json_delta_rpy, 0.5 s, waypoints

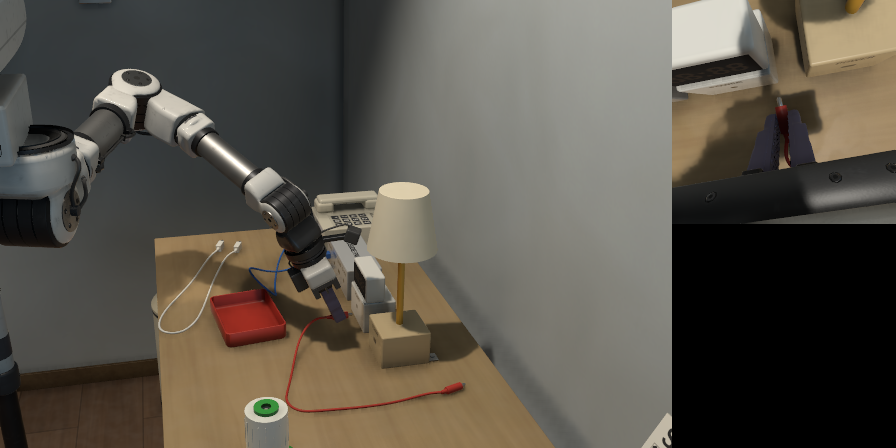R 700 90 803, 39 2 -92, 5 -100 0, 11. Base. Camera 430 -1141 1494, 20 90 -38, 98 -21 0

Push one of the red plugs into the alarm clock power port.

{"arm": {"position": {"x": 1.3, "y": 13.0, "z": 0.0}, "rotation": {"roll": -0.1, "pitch": 0.1, "yaw": -1.9}, "grip": 0.05}, "base": {"forward": 0.2, "left": 0.4, "turn_left": 0.1}}
